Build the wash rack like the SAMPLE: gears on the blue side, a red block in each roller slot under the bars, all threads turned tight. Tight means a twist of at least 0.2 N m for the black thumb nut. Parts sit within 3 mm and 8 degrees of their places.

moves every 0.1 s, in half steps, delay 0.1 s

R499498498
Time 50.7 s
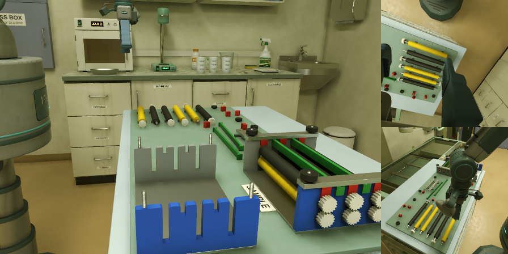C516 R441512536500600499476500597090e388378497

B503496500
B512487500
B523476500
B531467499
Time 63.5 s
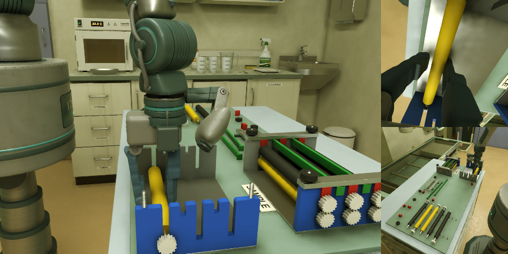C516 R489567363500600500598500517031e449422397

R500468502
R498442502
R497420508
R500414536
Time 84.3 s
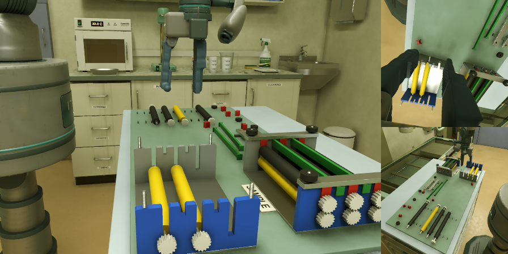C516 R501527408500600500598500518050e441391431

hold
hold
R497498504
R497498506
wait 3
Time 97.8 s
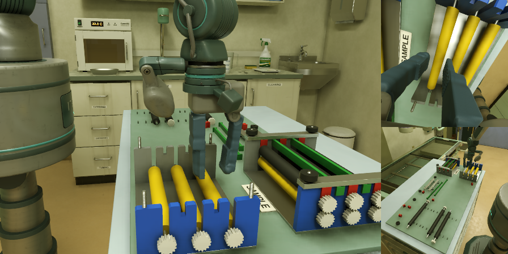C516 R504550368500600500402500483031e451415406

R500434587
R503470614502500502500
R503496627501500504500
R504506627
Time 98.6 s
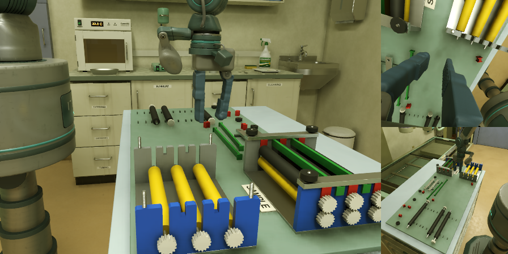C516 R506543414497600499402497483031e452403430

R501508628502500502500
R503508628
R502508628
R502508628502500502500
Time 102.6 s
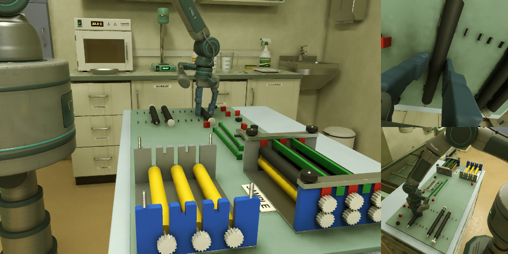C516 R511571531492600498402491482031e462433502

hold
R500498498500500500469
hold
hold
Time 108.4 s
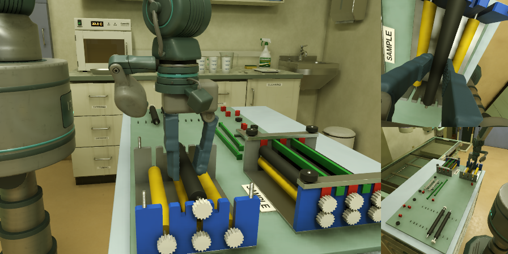C516 R494556364500600500402500483024e447415401

R498522502
R498514502
R498508502
hold
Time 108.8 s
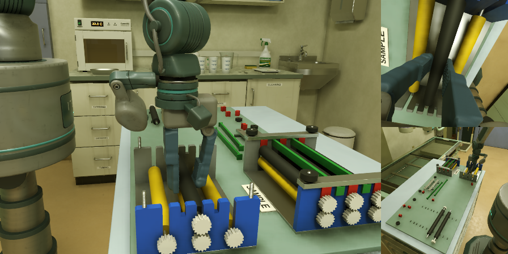C516 R494561364500600500402500483024e449419400

hold
hold
R498498500500500500510
R498498500500500500507
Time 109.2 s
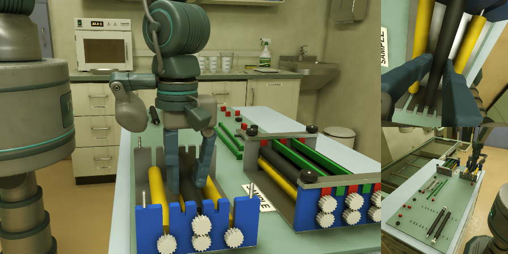C516 R494561364500600500402500483024e449419400

R498498502
hold
hold
hold
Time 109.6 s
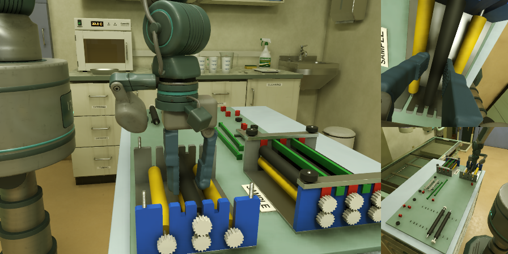C516 R494561364500600500402500483031e449419400

hold
hold
hold
hold
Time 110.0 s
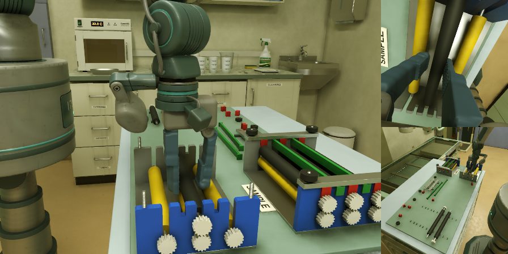C516 R494561364500600500402500483031e449419400

R496494501
R496490501
R496480501
R495468503
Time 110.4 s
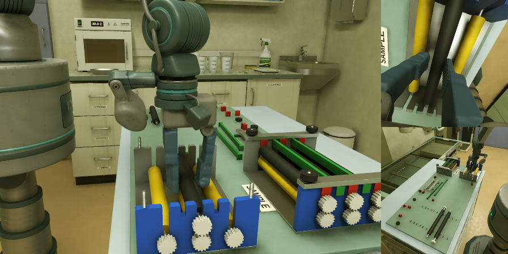C516 R493560364500600500402500483031e449419400

R496444509
R495428526
R490438565
R485464605500500502500
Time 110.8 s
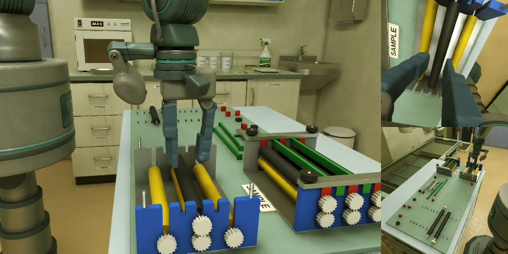C516 R493548368501600500401501483031e445411404

R485488625
R485500627502500502500
R482504627501500504500
R482504627
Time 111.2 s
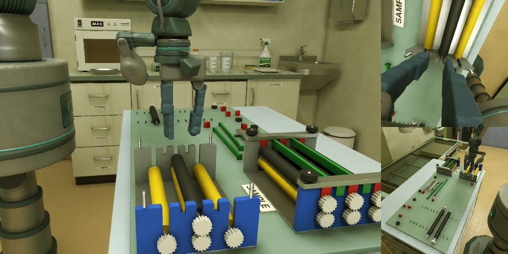C516 R490546394499600499401499483031e445401417

R483504629
R483504629502498502500
R483504627
R485504627502500502500
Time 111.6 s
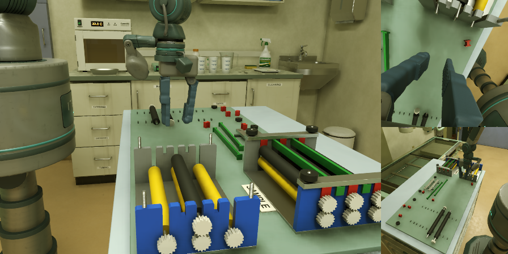C516 R487547421497600499402497482031e448397432

R484504629
R483504629502500502500
R483504629
R484504629
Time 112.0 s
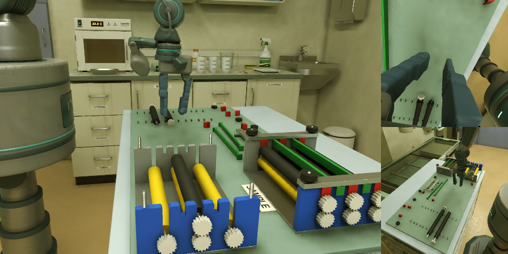C516 R483549448495600498402495482031e450396449

R484504629502500502500
R484504629
R486506629504500503500
R485504629
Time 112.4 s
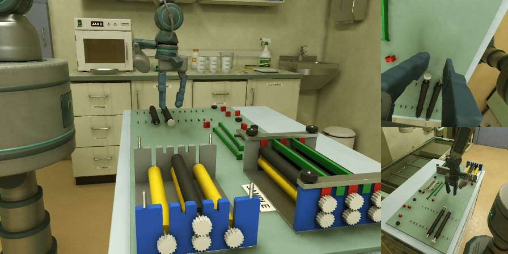C516 R480550475494600498402494482031e449396467

R485504629
R483504629502500502500
R485506629
R486510625502500502500
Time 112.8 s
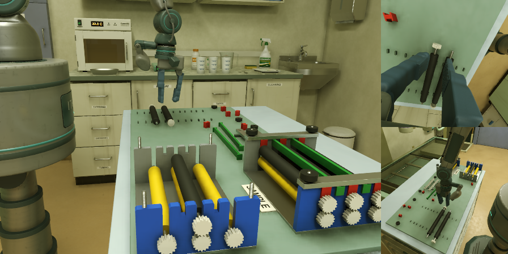C516 R477551502493600497402493482031e447399484

R487522607504500503500
R490532585504500503500
R495534552
R499528524
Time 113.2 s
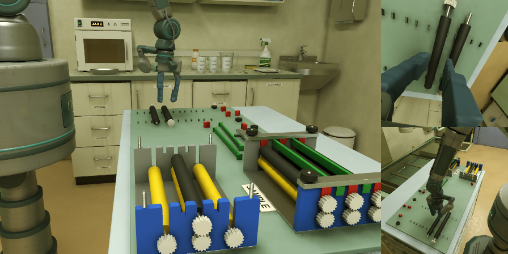C516 R475557523492600497402491482031e445406499

R499514504
hold
R498498498
hold
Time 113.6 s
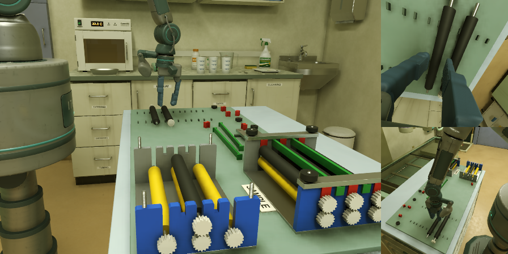C516 R475560524492600498402491482031e446409502

hold
R500498498
R501498496
R503498494
hold
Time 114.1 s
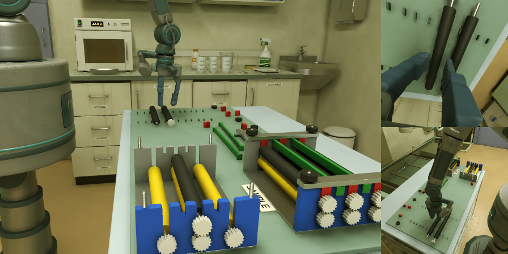C516 R475560524492600498402491482031e446409502

hold
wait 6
R496498497
hold
hold
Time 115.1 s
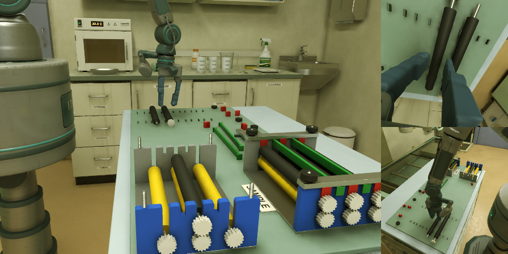C516 R475560524492600498402491482031e447409502

hold
R498502500
R500508500
R500520500
R500530498
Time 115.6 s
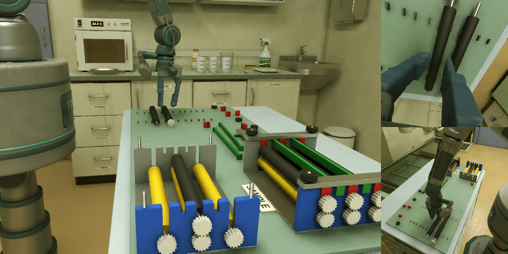C516 R475561524492600498402491482031e447410502

R498536498
R498534498
R498524498
R498512498
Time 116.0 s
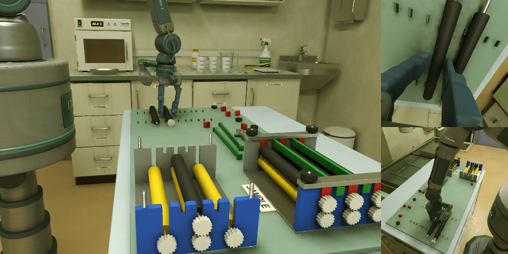C516 R475569524491600498402491482031e450416504

R500504498
R502502498
hold
hold
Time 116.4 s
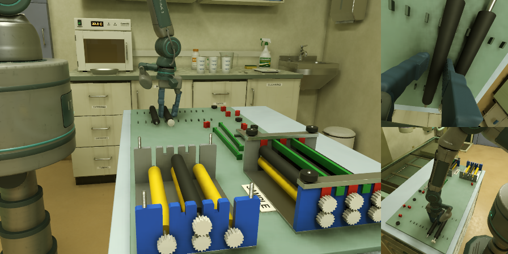C516 R476571524491600498402491482031e451418505

R498498498500500500469
hold
hold
hold
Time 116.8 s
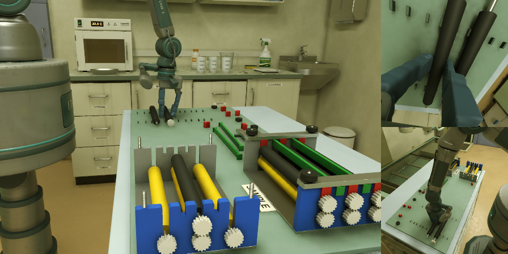C516 R476571525491600498402491482024e451418505

hold
hold
R496484497
R496466497
R499436492
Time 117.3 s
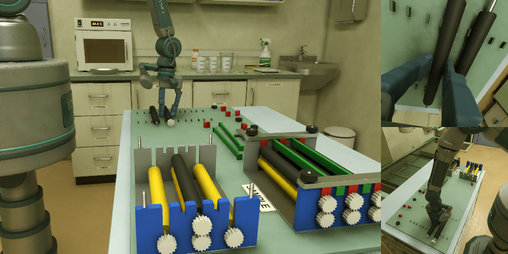C516 R475569524491600498402491482024e450415504

R503414478
R510416441
R517432405500500498500
R522456380
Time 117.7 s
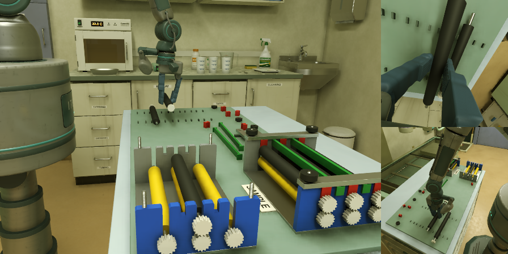C516 R476555519492600499402492482024e446405497

R524474372498500498500
R524484370498500498500
R523486370
R523486368498500498500
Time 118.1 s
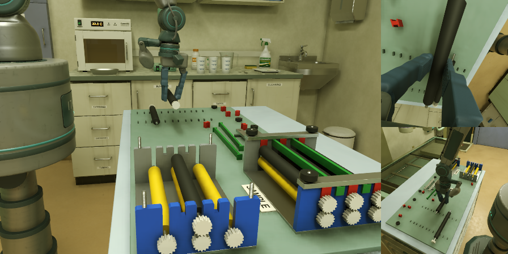C516 R482548490493600500402493482024e448397475

R523486368
R523486370499500496500
R523486370
R524486370496500497500
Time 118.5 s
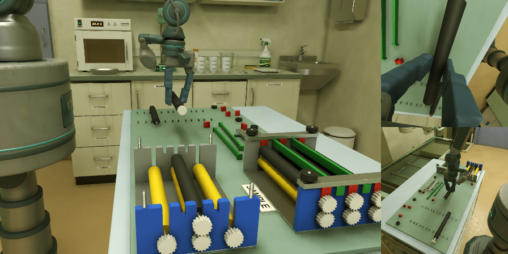C516 R486546466494600500402495482024e449395461

R524486370496500497500
R522486370
R523486370498500498500
R523486370498500498500
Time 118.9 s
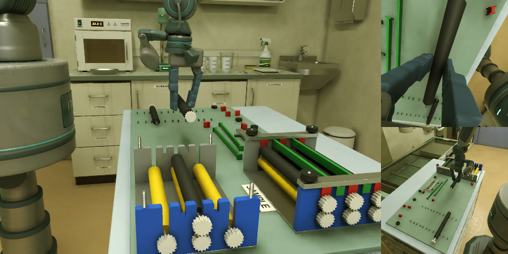C516 R491543438496600500402496482024e448395445

R523486370
R523484372496500497500
R523484372
R523486372499500496500
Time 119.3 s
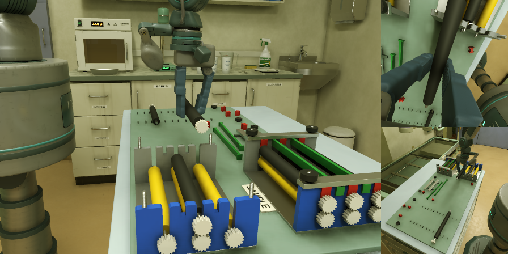C516 R496541410497600501402497482024e447398430

R524486370
R522490372
R522498376496500497500
R518524398
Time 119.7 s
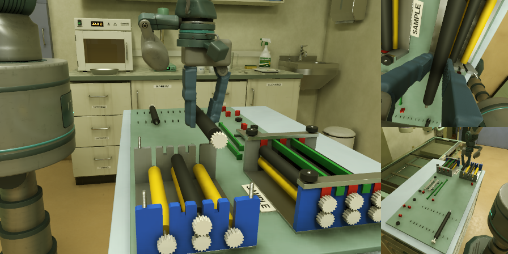C516 R502539380498600501402499482024e447406412

R513546425498500498500
R509548461
R504534487
R500516500
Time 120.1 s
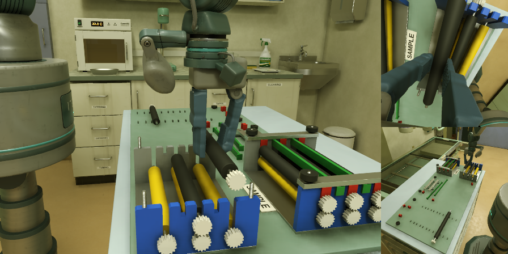C516 R505548366499600501402499482024e450415405

hold
hold
hold
hold
hold
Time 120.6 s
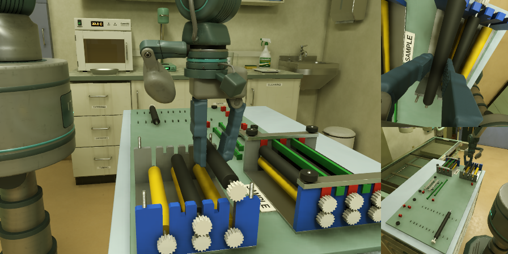C516 R505549366500600500402500482024e450416405

R499496506
hold
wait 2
R498498500
R496504499
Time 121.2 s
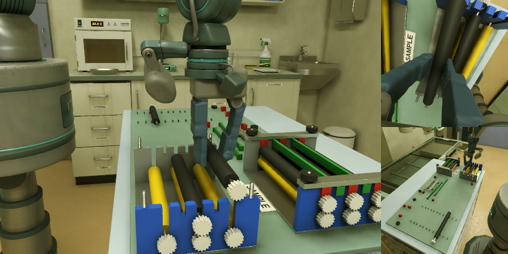C516 R505550366500600500402500482024e451416405

R496512499
R498520502
R498526502500502498500
R498530502
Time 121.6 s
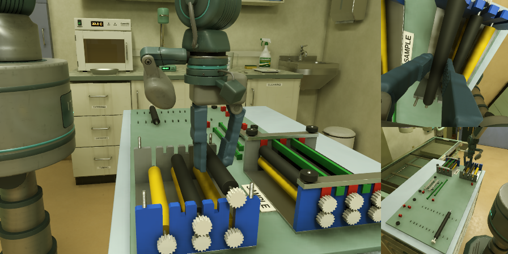C516 R505553366500600500402500482024e452418404

R498528502
R498524502
R498514502
R498506502
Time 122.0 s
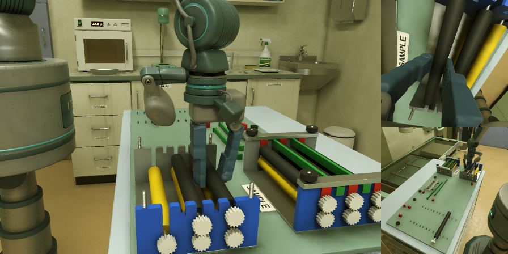C516 R505560366500600501401500483024e453422402

hold
R498498502
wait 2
R498498502500500500510
R498498502500500500507
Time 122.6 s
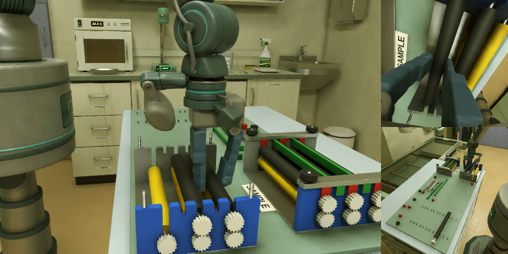C516 R505561366500600500401500483024e454423402

hold
hold
hold
hold
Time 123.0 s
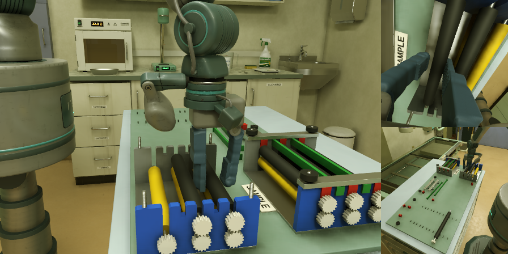C516 R505561366500600501401500483031e454423402

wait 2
R496494499
R494490499
R496480501
R497466504
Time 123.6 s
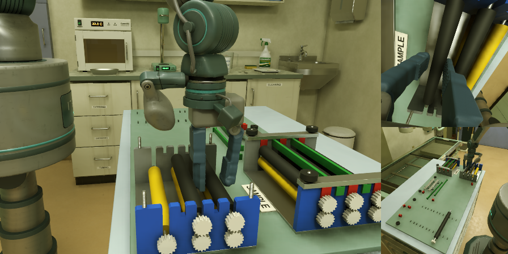C516 R504560366500600501401500483031e453422402

R497438508
R493418517
R483420552
R474440591500500502500
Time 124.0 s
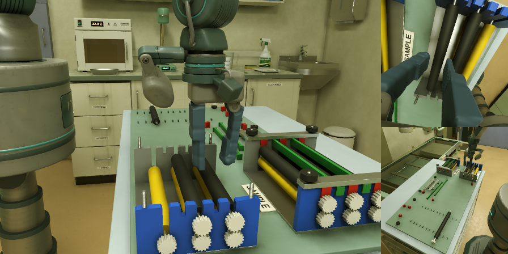C516 R504549367501600500401501483031e450414405

R469470616499498504500
R468494624
R465508626
R464508624502502502500
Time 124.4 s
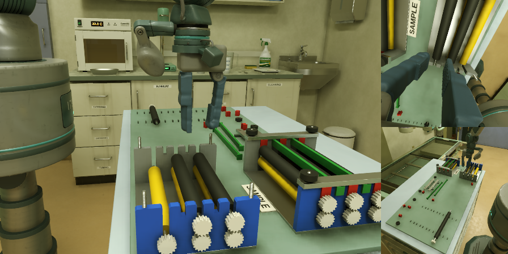C516 R498542390499600499402499482031e447402419

R463508626
R464508628502500502500
R465508628
R467508626502500502500
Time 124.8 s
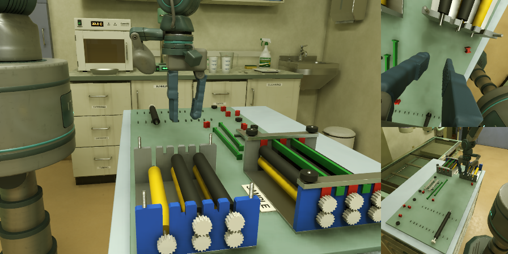C516 R490544420498600499402498483031e447395436

R465510626501500504500
R465510626
R466508628
R466508628502500502500
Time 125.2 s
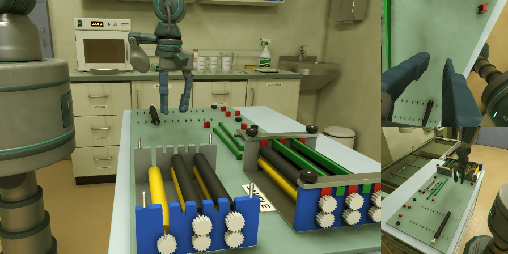C516 R484546443496600499402496483031e448394448

R464508628
R467510626502500502500
R467508627
R467508629502500502500
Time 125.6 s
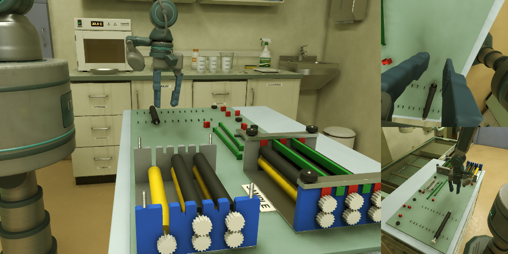C516 R477548470495600498402494483031e447394466

R465508628
R465510628504500503500
R466510626504500503500
R466514623
